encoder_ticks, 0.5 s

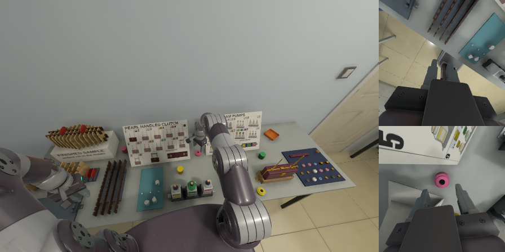R joints 4 70 9 65 1 36 58, 560 -221 87, 0 1 -100, -89 -45 0, 60. L joints 36 0 34 112 0 34 -18, 305 362 300, 0 0 -100, 31 -95 0, 22. Torso joints 815. Base. Camera 22 -19 912, 67 -17 -73, -24 -97 0
2093,2845,2148,2787,2058,2459,2713,60,2454,2050,2436,3317,2052,2438,1842,22,815,0,0,2048

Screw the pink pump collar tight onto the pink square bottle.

2090,2898,2148,2747,2052,2442,2723,60,2454,2050,2437,3317,2052,2438,1843,22,815,0,0,2048
